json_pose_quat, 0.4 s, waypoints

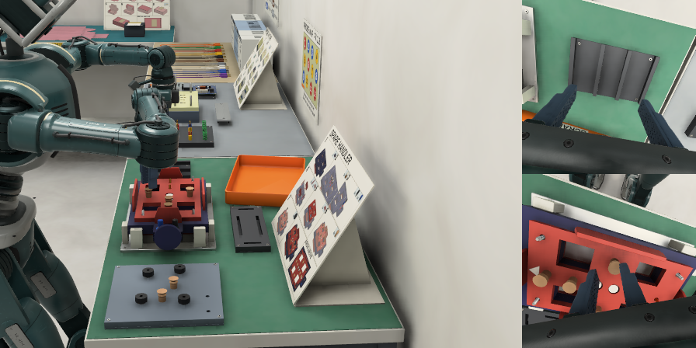R 319 32 104, -1 2 -100, -50 86 3, 30. L 349 386 138, 1 0 -100, 2 100 0, 86. Base. Camera 427 -1732 763, 9 94 -34, 100 -9 2
{"right": {"position": [0.319, 0.032, 0.104], "rotation": [0.002, 0.260, -0.965, -0.013], "gripper": 0.030}, "left": {"position": [0.349, 0.386, 0.138], "rotation": [0.007, 0.009, 1.000, -0.001], "gripper": 0.086}, "base": [0.000, 0.000, 0.000]}

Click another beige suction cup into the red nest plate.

{"right": {"position": [0.346, -0.121, 0.112], "rotation": [0.002, 0.261, -0.965, -0.010]}}
